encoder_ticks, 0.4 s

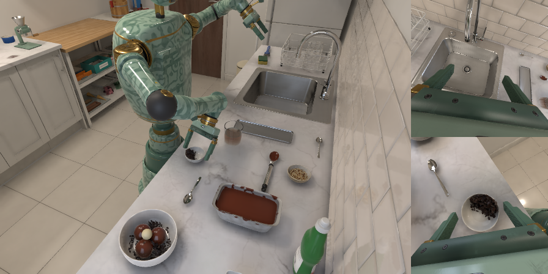R joints 90 41 -113 117 -150 131 138, 344 -285 37, -16 -55 -82, -96 28 0, 104. L joints 65 91 -31 136 -133 97 21, 417 381 330, 71 6 -70, 8 -100 0, 110. Torso joints 383. Base. Camera 687 -973 716, -31 72 -62, 91 40 0
3071,2513,764,3376,343,3535,3621,104,2791,3079,1694,3594,532,3153,2287,110,383,0,0,2048

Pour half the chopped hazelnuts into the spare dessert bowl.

3176,2466,743,3381,412,3538,3587,104,2787,3081,1690,3596,531,3146,2292,110,385,0,0,2048
